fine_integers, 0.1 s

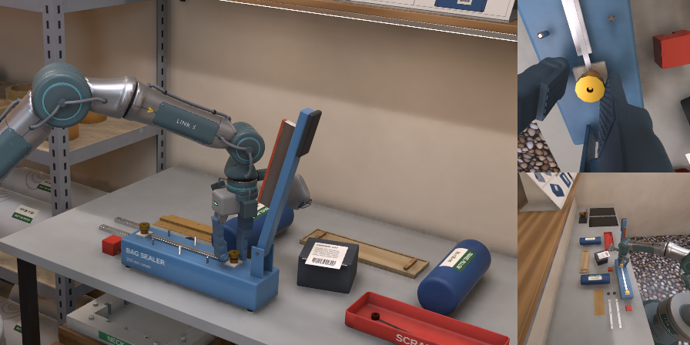R 387 -540 96, 0 0 -100, 72 -69 0, 32. Base. Camera -1102 -1032 854, 90 28 -34, 31 -95 4
38653,-53996,9559,-28865,-12371,13,3203,0,0,0

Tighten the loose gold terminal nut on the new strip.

39230,-53571,9468,-25228,-18680,21,3202,-5,-6,-4
